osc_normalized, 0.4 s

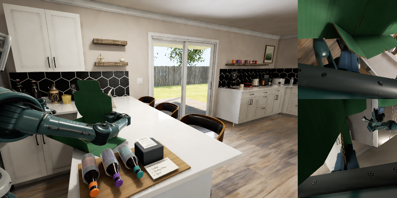R 569 -109 140, 1 100 0, -100 1 -2, 3. L 346 229 74, -17 -63 -76, 14 -78 61, 0. Base. Camera -129 -878 466, 86 47 -20, 48 -88 -1

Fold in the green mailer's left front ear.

[0.000, 0.000, 0.000, 0.000, 0.000, 0.000, 0.99, 0.164, -0.522, 0.073, 0.288, -0.051, -0.065, 1.00, 0.000, 0.000, 0.000]
